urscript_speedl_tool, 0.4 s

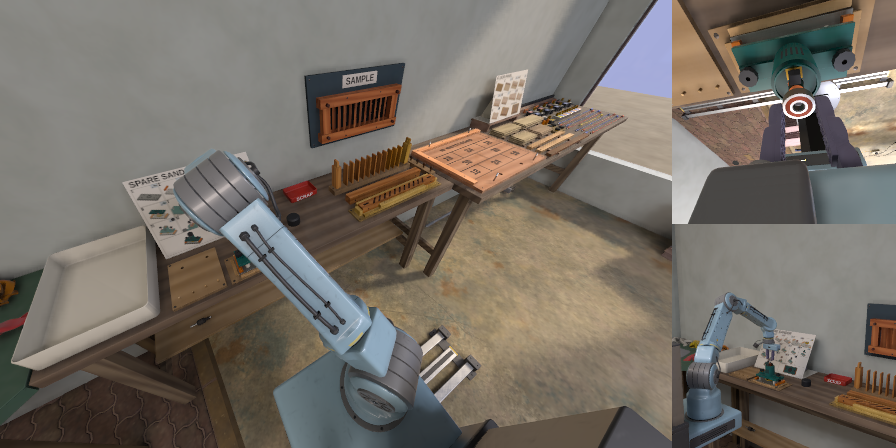R -298 531 522, 0 100 0, 84 0 55, 28. Base. Camera 682, 0 70 72, 100 0 0

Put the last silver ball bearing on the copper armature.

speedl(in_tool([-0.003, 0.001, 0.021, -0.01, 0.02, 0.00]), a=5)
rq_move(255)
set_base([0.000, 0.000, 0.000])
